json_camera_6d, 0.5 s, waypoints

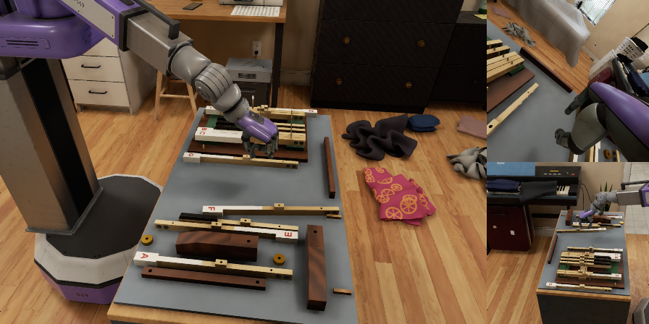R 47 -20 913, 1 79 61, 99 7 -9, 14, tips 15 25 122, 15 71 123, 6 36 86, -9 31 78, -18 33 68. Base. Camera 663, 0 -79 -61
{"arm": {"position": [0.047, -0.020, 0.913], "rotation": [0.114, -0.609, 0.785, 0.993, 0.065, -0.093], "gripper": 0.014, "thumb": [0.015, 0.025, 0.122], "index": [0.015, 0.071, 0.123], "middle": [0.006, 0.036, 0.086], "ring": [-0.009, 0.031, 0.078], "little": [-0.018, 0.033, 0.068]}, "base": [0.000, 0.000, 0.000]}

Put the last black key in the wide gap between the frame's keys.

{"arm": {"position": [0.009, 0.082, 0.809], "rotation": [0.116, -0.605, 0.788, 0.993, 0.067, -0.095], "gripper": 0.014, "thumb": [0.015, 0.024, 0.121], "index": [0.015, 0.071, 0.123], "middle": [0.006, 0.036, 0.086], "ring": [-0.009, 0.031, 0.078], "little": [-0.017, 0.033, 0.071]}, "base": [0.000, 0.000, 0.000]}
